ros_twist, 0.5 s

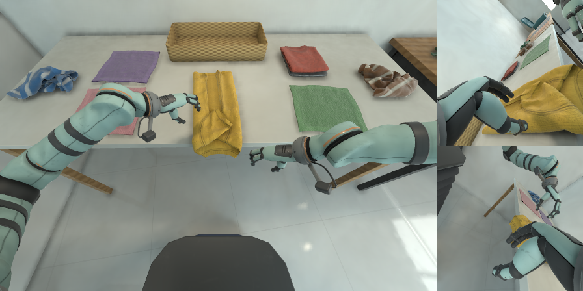R 387 -133 38, 4 9 -100, 35 93 9, 48, tips 13 9 105, 18 69 106, 3 70 106. L 537 89 93, 25 -30 -92, -56 73 -39, 47, tips 13 -9 105, 18 -69 106, 3 -69 105. Base. Head 0 45. Camera 200 0 468, 51 0 -86, 0 -100 0

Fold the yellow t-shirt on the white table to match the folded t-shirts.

right_twist: {linear: {x: 0.022, y: 0.015, z: -0.017}, angular: {x: 0.32, y: -0.23, z: -0.39}}
right_gripper: {position: 0.048}
right_thumb: {thumb_x: 0.000, thumb_y: 0.000, thumb_z: 0.000}
right_index: {index_x: 0.000, index_y: 0.000, index_z: 0.000}
right_middle: {middle_x: 0.000, middle_y: 0.000, middle_z: 0.000}
left_twist: {linear: {x: -0.070, y: 0.000, z: -0.016}, angular: {x: -0.20, y: -0.20, z: 0.34}}
left_gripper: {position: 0.048}
left_thumb: {thumb_x: 0.000, thumb_y: 0.000, thumb_z: 0.000}
left_index: {index_x: 0.000, index_y: 0.000, index_z: 0.000}
left_middle: {middle_x: 0.000, middle_y: 0.000, middle_z: 0.000}
cmd_vel: {linear: {x: 0.000, y: 0.000}, angular: {z: 0.000}}
head: {pan: 0.00, tilt: 0.00}
